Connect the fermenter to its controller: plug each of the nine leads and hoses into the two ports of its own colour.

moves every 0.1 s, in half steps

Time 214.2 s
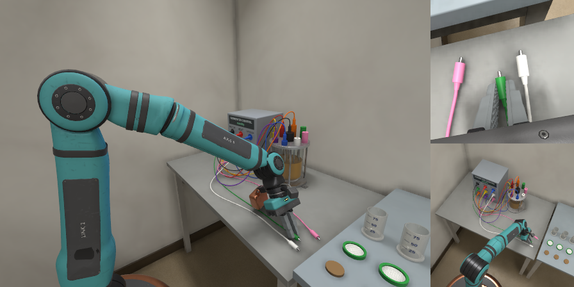C518 R555623377526587458415500447012

hold
hold
R500478500
R501456502502502499500
R502430508507502502500
R506416515512502505500
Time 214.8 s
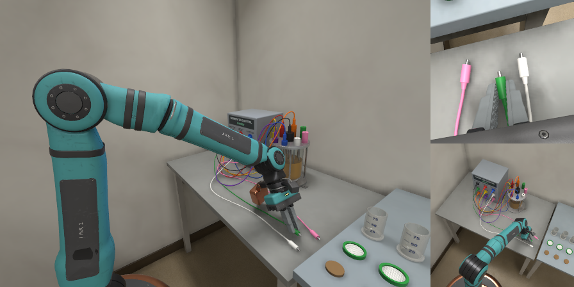C518 R556617378526587459415500447012

R515404529521504508500
R520398540531506512500
R525394549538508516500
R528394554541508517500
R532398559541508517500
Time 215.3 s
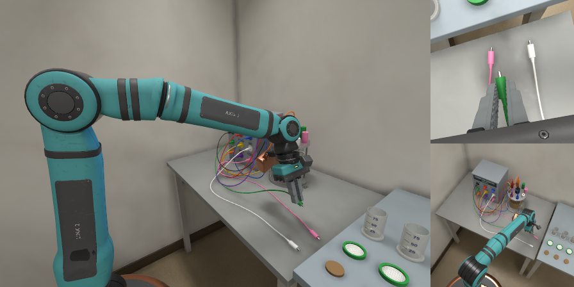C518 R560595387516597480413504452012

R533402563540506515500
R536410566540506515500
R537418570540508515500
R543428577541508517500
R547436582541508517500
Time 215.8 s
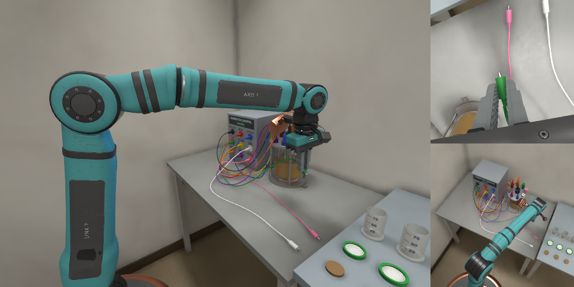C518 R569575402503599510409507459012

R551444587541506517500
R554450591541508517500
R555456594541508517500
R557458596541508517500
R557460596541508517500
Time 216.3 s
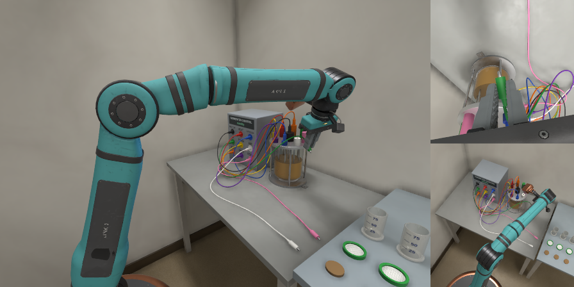C518 R582564423492591540406507466012

R557458596542508517500
R559458595542508517500
R559458595542508517500
R558458598541508517500
R551456602541508517500
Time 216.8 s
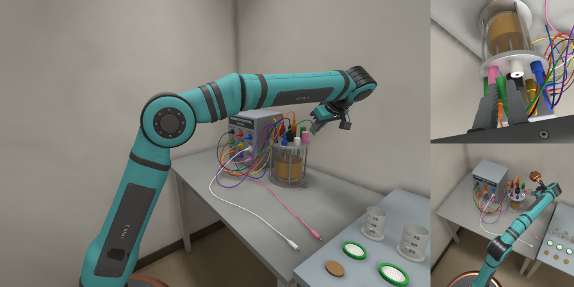C518 R595554444484573567404504473012

R535458611538508516500
R515462616533508513500
R496468614528506510500
R486476600521504508500
R485496569514504506500
